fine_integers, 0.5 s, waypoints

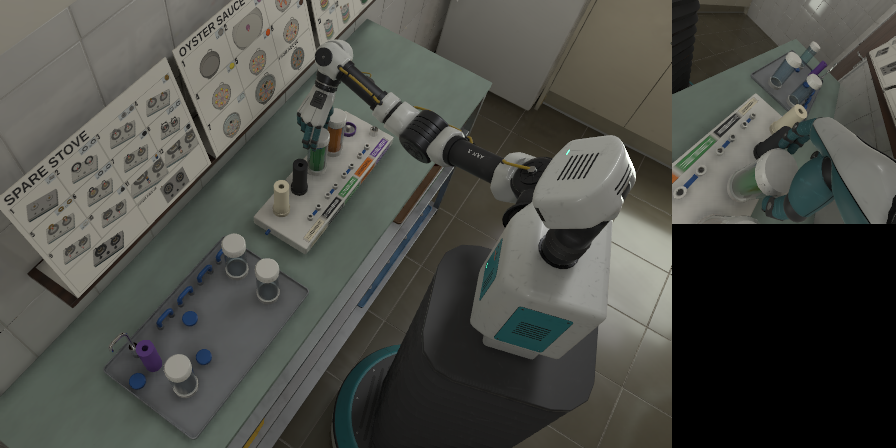R 524 -423 190, 0 0 -100, 17 98 0, 64, tips 15 7 124, 24 86 125, 6 86 126, -10 40 66, -22 39 60. Base. Camera 280 588 1485, 8 -51 -86, -96 -28 8
52429,-42335,18992,2723,31262,63,6391,1480,722,12434,2400,8593,12528,600,8633,12559,-965,4009,6569,-2164,3943,5989,0,0,0

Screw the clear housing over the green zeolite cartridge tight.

52338,-42414,18991,2769,31274,-1,4014,1480,1991,12437,2401,7312,12532,600,7358,12564,-966,4024,6507,-2149,3956,5916,-11,-9,0
